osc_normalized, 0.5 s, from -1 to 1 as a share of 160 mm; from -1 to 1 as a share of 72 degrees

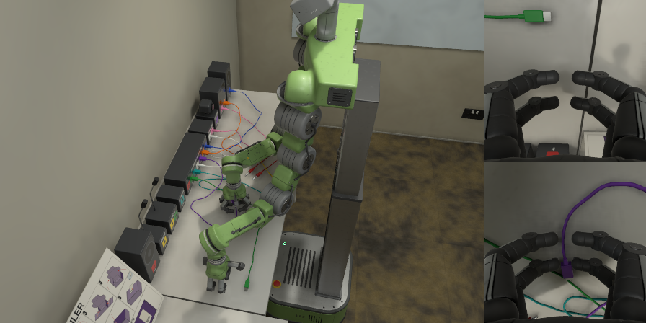R 319 169 866, 0 0 -100, 93 38 0, 14, tips 19 -15 131, 18 15 131, -18 15 131, -18 -15 130. L 275 544 925, 0 0 -100, -1 100 0, 13, tips 19 15 130, 18 -15 131, -18 -15 130, -18 15 131. Base. Camera -31 1261 2249, 20 -69 -70, -97 -24 -4

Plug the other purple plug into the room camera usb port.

[0.010, -0.021, -0.021, 0.000, 0.001, -0.015, 0.77, 0.000, 0.000, 0.000, 0.000, 0.000, 0.000, 0.000, 0.000, 0.000, 0.000, 0.000, 0.000, 0.000, 0.000, 0.000, 0.000, 0.000, 0.000, 0.79, 0.000, 0.000, 0.000, 0.000, 0.000, 0.000, 0.000, 0.000, 0.000, 0.000, 0.000, 0.000, 0.000, 0.000, 0.000]
